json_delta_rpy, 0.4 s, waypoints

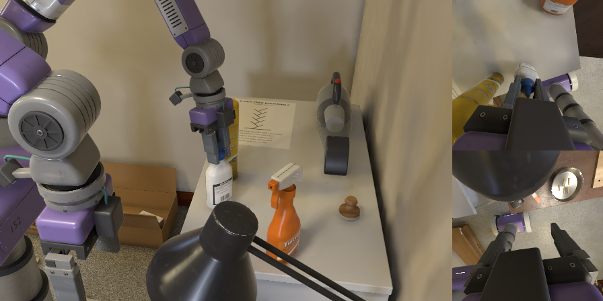R 382 -294 1133, 0 0 -100, 0 -100 0, 94. L 454 200 996, 15 -9 -98, -50 -87 0, 29. Camera 609 -669 1572, -13 83 -54, 99 16 0

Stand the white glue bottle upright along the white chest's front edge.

{"right": {"position": {"x": 0.0, "y": 0.2, "z": 0.1}}, "left": {"position": {"x": -0.8, "y": 0.0, "z": -7.3}, "rotation": {"roll": 0.1, "pitch": 0.1, "yaw": 0.0}, "grip": 0.70}}
